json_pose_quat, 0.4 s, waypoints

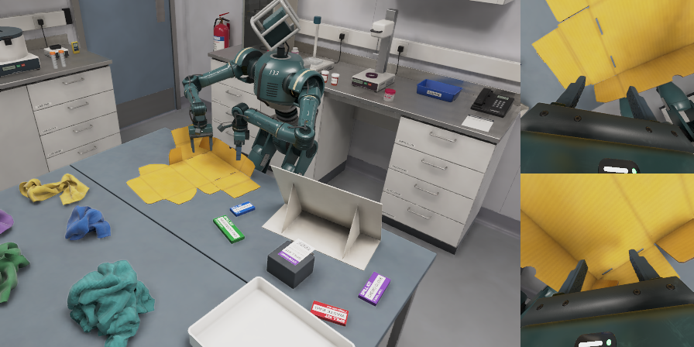R 445 -73 63, -3 4 -100, 90 -44 -5, 75. L 391 144 121, 2 -4 -100, -59 -81 2, 75. Base. Camera 1399 1440 1028, -56 -64 -53, -76 64 4
{"right": {"position": [0.445, -0.073, 0.063], "rotation": [0.025, -0.847, -0.531, 0.004], "gripper": 0.075}, "left": {"position": [0.391, 0.144, 0.121], "rotation": [0.015, 0.951, -0.308, 0.013], "gripper": 0.075}, "base": [0.000, 0.000, 0.000]}

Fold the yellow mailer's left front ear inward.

{"right": {"position": [0.443, -0.066, 0.014], "rotation": [0.003, -0.790, -0.613, 0.005]}, "left": {"position": [0.318, 0.193, 0.108], "rotation": [0.021, 0.960, -0.278, 0.010]}}
